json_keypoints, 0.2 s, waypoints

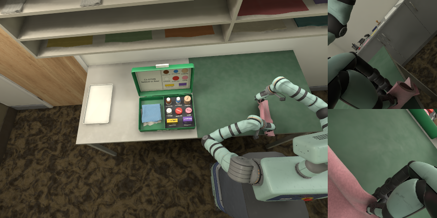R 539 -55 85, 0 -27 -96, -1 96 -27, 1, tips 14 24 105, 18 38 104, 3 37 104. L 330 -59 86, 0 -28 -96, -1 96 -28, 0, tips 12 -24 104, 17 -37 104, 3 -35 104. Base. Camera 37 540 1209, 40 5 -92, -3 -100 -7
{"right": {"points": [539.6, -23.3, 201.0, 539.1, -65.5, 88.2, 538.9, -45.2, 82.6], "thumb": [13.6, 23.8, 104.6], "index": [17.9, 37.8, 104.0], "middle": [3.5, 37.1, 104.4]}, "left": {"points": [330.3, -24.9, 200.8, 330.2, -49.0, 82.9, 330.4, -68.2, 88.5], "thumb": [12.5, -23.6, 103.9], "index": [17.5, -37.1, 103.6], "middle": [3.4, -35.3, 104.0]}, "base": [0.0, 0.0, 0.000]}

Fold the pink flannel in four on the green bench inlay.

{"right": {"points": [538.2, 1.9, 186.6, 538.7, -46.0, 76.2, 538.5, -27.1, 69.8], "thumb": [16.3, 54.9, 91.5], "index": [14.2, 19.4, 93.8], "middle": [4.6, 28.9, 99.6]}, "left": {"points": [330.0, -0.3, 186.0, 330.2, -30.3, 69.4, 330.4, -49.1, 75.9], "thumb": [15.4, -50.9, 93.0], "index": [14.8, -20.5, 94.1], "middle": [4.9, -28.2, 99.5]}}
